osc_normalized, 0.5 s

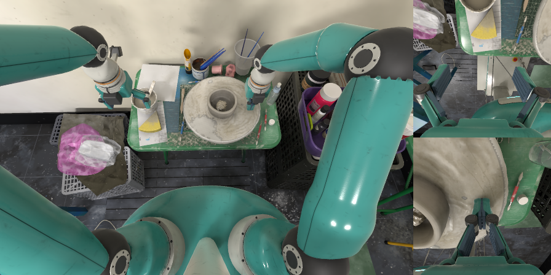R 516 -172 83, 0 0 -100, 0 -100 0, 0. L 446 216 213, 7 0 -100, 0 -100 0, 96. Camera 118 -1 736, 39 -1 -92, -2 -100 0

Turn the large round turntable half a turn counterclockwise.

[0.123, -0.006, -0.001, 0.000, 0.000, 0.000, 1.00, 0.000, 0.000, 0.000, 0.000, 0.000, 0.000, -1.00]
